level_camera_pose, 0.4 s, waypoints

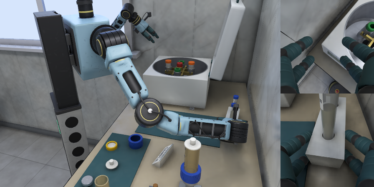R 363 572 794, 27 47 84, 95 1 -31, 47, tips 18 -29 130, 19 34 131, -19 31 131, -19 -32 131. L 61 313 1355, 63 74 21, 32 0 -95, 45, tips 19 31 131, 19 -31 132, -19 -31 131, -19 31 131. Base. Camera 602, -2 45 89, 100 5 0
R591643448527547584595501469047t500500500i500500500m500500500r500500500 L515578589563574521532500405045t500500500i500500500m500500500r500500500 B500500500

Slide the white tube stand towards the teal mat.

R590644448526547584595500470068t500488501i500509500m500511500r500488500 L515578588563574521532500405045
